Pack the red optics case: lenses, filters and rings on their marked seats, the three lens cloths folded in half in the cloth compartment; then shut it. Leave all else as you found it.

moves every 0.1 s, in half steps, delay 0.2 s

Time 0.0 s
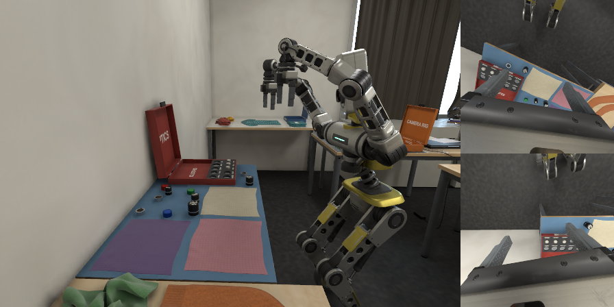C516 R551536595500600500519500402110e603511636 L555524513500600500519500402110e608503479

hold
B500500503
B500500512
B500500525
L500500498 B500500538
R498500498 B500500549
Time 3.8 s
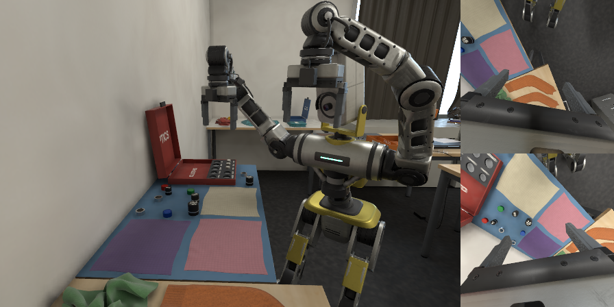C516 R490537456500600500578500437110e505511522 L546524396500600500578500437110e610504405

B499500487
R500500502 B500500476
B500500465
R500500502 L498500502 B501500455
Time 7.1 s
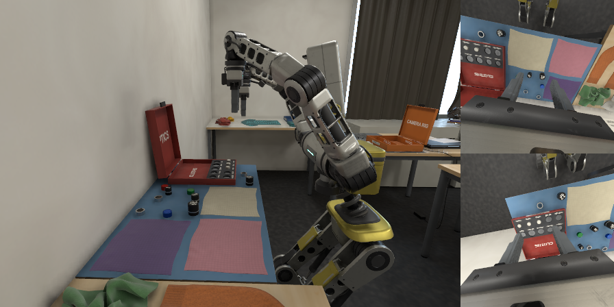C516 R515540551500600500500500400060e574512583 L504526467500600500489500401049e549503420

R506540477 L516514446500532500500e515504438
R504540476 L516514446500534500500e513510439
R504540476 L516516444500534500500e511514441
R506540477 L516516444498532500500e512516443
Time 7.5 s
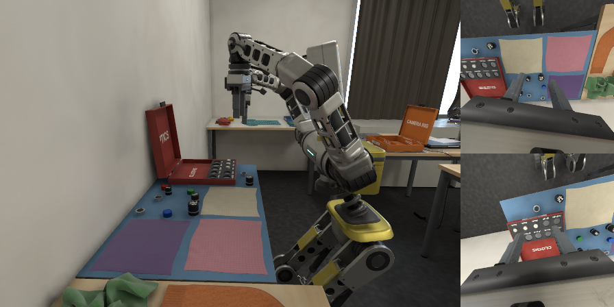C516 R516549546500600501499501400060e574513585 L507529455500600500466500406049e551503406

R506540477 L518514446498532498500e511518447
R506540477 L516514446500532498500e511520447
R505540474 L514516444500532500500
R505540474500502500500 L516514444500534500500
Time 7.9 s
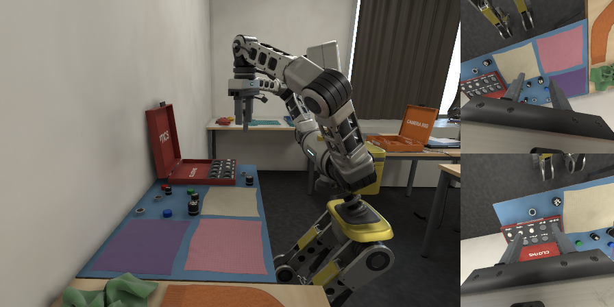C516 R517557541500600500499500400060e573513585 L511532444500600500444500417049e554507394

R506540477 L516514446500534500500
R506540477 L516516446498532500500
R506540477 L516516446498532500500e518526456
R506538477 L516514444500532500500e525520460
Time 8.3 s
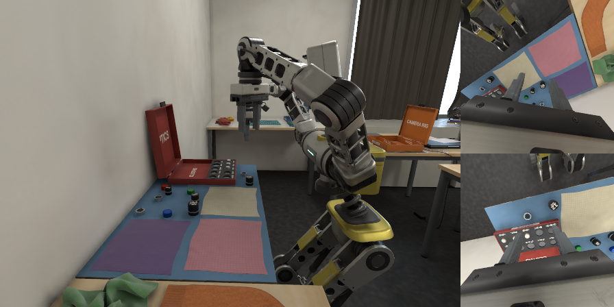C516 R518566536500600501498501400060e571513585 L514535432500600500425500434049e556512382

R507538475 L516514444500532500500e533516463
R505540474 L516514444500532500500e537514466
R504540476e478508496 L516516446500534500500e536514470
R506540477498502500500e473516501 L516514446498534500500e537514472
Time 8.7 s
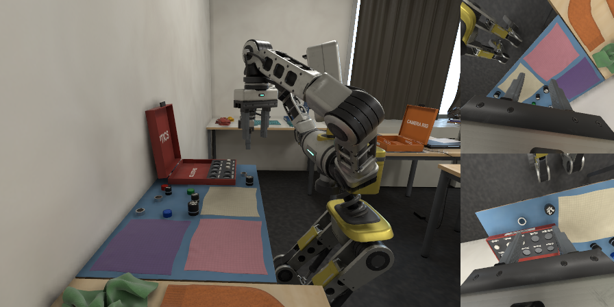C516 R519575530500600501498501400060e568513583 L517538420499600500411500454049e562517373

R506540477e474514499 L516514446498532500500e539514474
R504540476e470512497 L516514446500532500500e539512474
R506538477e468516496 L516516446500532500500e539514476
R506534479e473514493 L515514450500530500500e536512482
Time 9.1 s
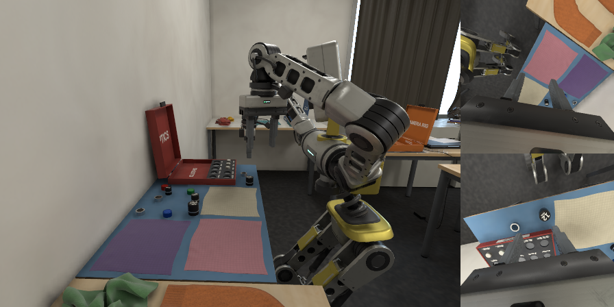C516 R520583525500600500497500400060e563515582 L521542408500600500403500477049e570520367

R504530480e475514493 L512512457498526500500e531510487
R502522486e478514498 L508508469498518500500e520506491
R503514492e486512501 L505504483500510500500e511504496
R500506498e493508503 L503502492500506500500e506500499
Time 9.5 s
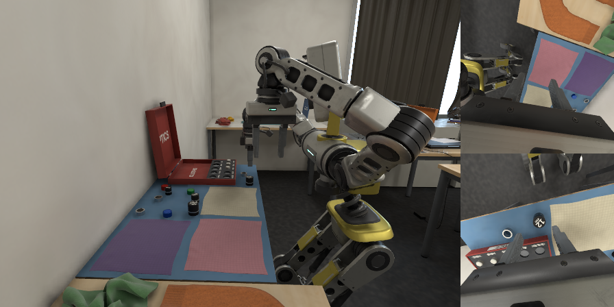C516 R521591521500600500497500400060e557518581 L524545397499600500400499498049e577523362

Re498504502 Le502500500
hold
hold
R500506500
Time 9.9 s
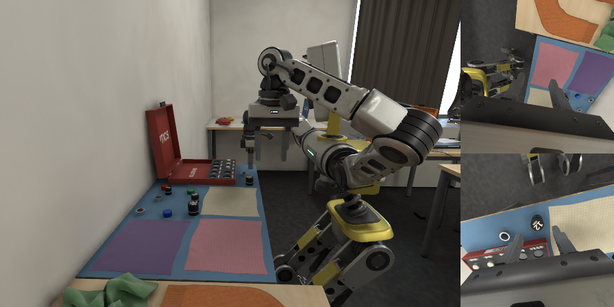C516 R522593520500600500497500400060e555520581 L524545395499600500400499504049e579524362

R500512500
R500526500
R500538500
R500548500
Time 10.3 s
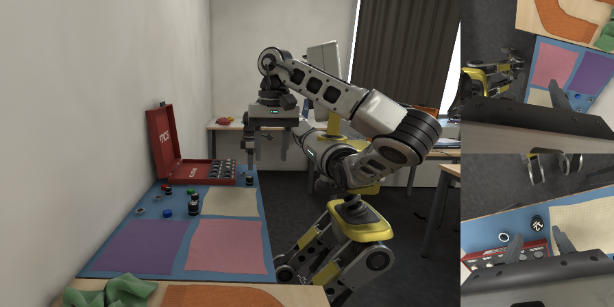C516 R522595520500600500497500400060e554520581 L524545395500600500400500504049e579524362

R500550500
R500548502
R500542502
R500530500
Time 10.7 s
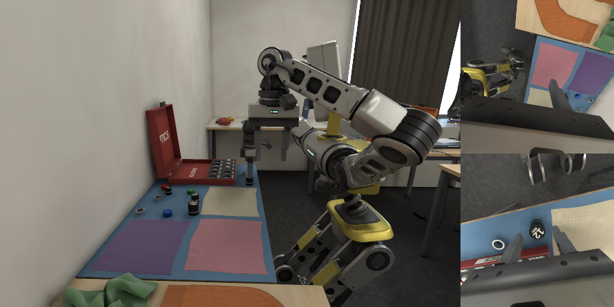C516 R522605520500600500497500400060e551522580 L524545395500600500400500504049e579524362

R498518500
hold
R500502500
hold
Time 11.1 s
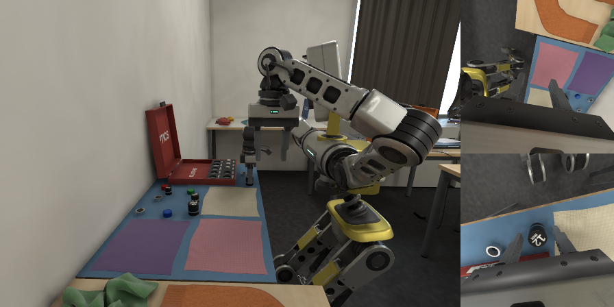C516 R521611520500600500497500400060e548524579 L524545395500600500400500504049e579524362

hold
R500500500500502500494
hold
R500500500500500500494
hold
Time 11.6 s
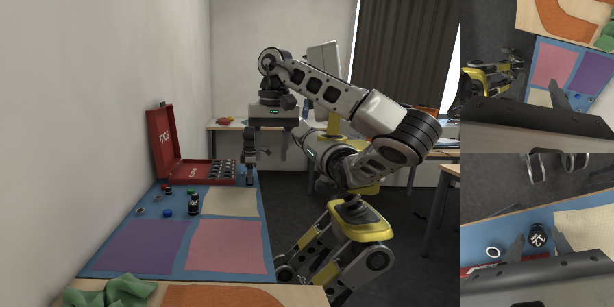C516 R521611520500600500496500400054e548524579 L524545395500600500400500504049e579524362

R500500500500500500494
hold
R500500500500500500494
hold
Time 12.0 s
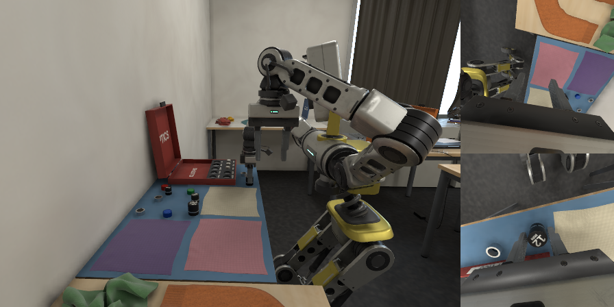C516 R521611520500600500496500400042e548524579 L524545395500600500400500504049e579524362

R500500500500500500494
hold
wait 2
R500492500500500500494
R500482500
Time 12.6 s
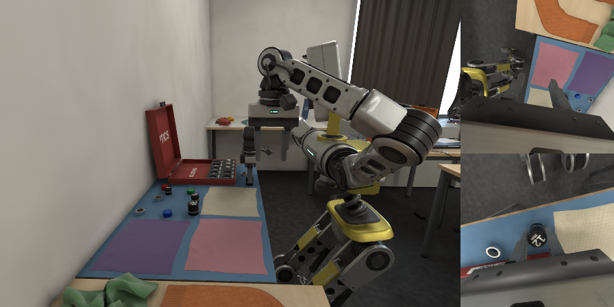C516 R521611520500600500496500400034e548524579 L524545395500600500400500504049e579524362

R500464500
R500450500
R498438500
R495434503e523490510
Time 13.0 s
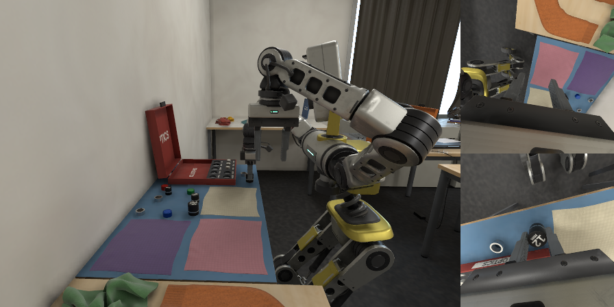C516 R521605520500600500496500400034e550523580 L524545395500600500400500504049e579524362

R485446514
R471464523
R457484535
R448496543
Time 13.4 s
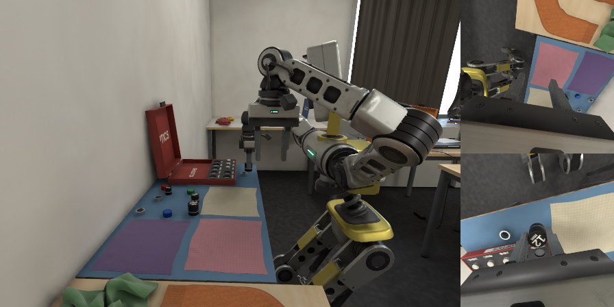C516 R519593522500600499496499400034e554521582 L524545395500600500400500504049e579524362

R443500547
R443500547
R443500547
R443500547
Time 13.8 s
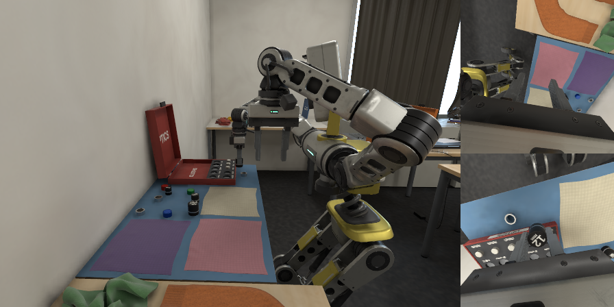C516 R508592531501600499496499400034e555523585 L524545395500600500400500504049e579524362

R443500547
R443500547
R443500545
R443500545
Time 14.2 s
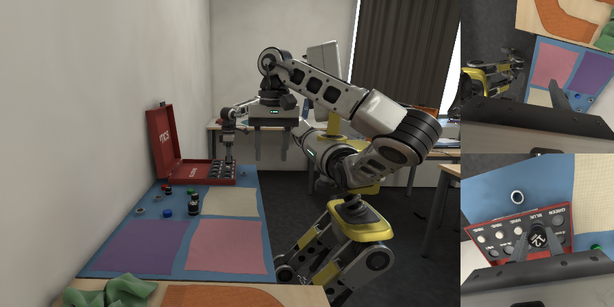C516 R496592541501600499496499400034e553526585 L524545395500600500400499504049e579524362

R443502545
R448506541
R462516532
R478526518502500502500
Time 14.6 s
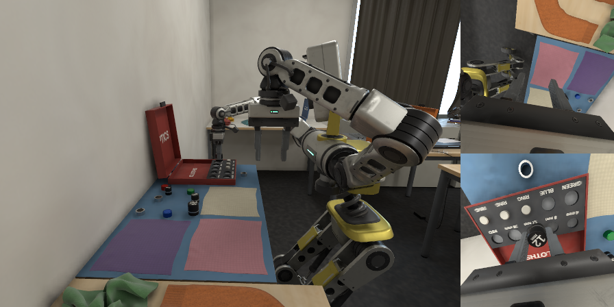C516 R484592551501600499496499400034e548529584 L524545395499600500400499504049e579524362

R490526508
R497520504
R500510500
hold
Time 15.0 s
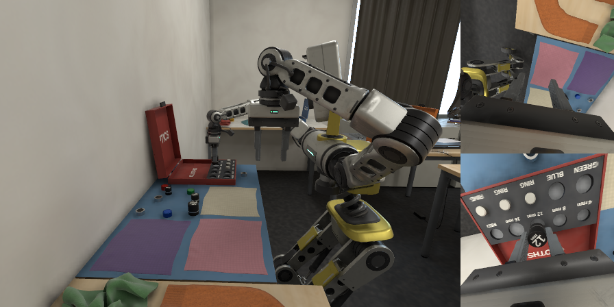C516 R480597554500600500496500400034e545531583 L524545395500600500400500504049e579524362

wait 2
R500500500
hold
R500504500e497508504
R500508500
R500514500
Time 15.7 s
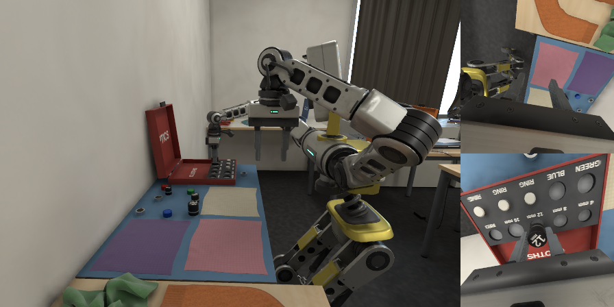C516 R480598554500600500496500400034e545532583 L524545395500600500400500504049e579524362

R500518498
R500520498
R500520500
R500518500
